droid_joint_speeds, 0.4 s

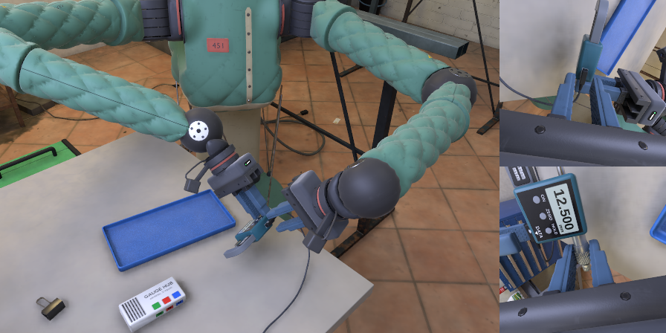R joints 108 40 -114 117 -116 35 -44, 779 -10 53, 48 52 -70, -48 -52 -71, 18. L joints 85 27 -79 75 -52 92 -171, 842 8 99, -48 -52 -71, -47 -53 70, 20. Torso joints 476. Camera 1388 -127 650, -79 12 -61, 14 99 1

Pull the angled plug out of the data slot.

[0.00, 0.00, 0.00, 0.00, 0.00, 0.00, 0.00, 1.00, -0.03, 0.00, 0.00, 0.05, -0.02, -0.04, 0.02, 0.82, 0.000]
